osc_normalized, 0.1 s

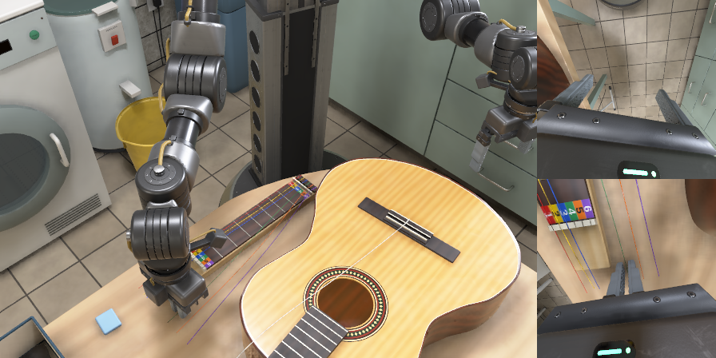R 523 -520 772, 0 1 -100, 92 40 0, 8. L 506 154 838, 0 0 -100, 0 100 0, 110. Base. Camera 1002 -568 1589, -62 28 -74, 41 91 -1

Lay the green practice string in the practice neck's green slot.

[0.000, 0.000, 0.000, -0.001, -0.001, -0.004, 0.91, 0.000, 0.000, 0.000, 0.000, 0.000, 0.000, -1.00, 0.000, 0.000, 0.000]
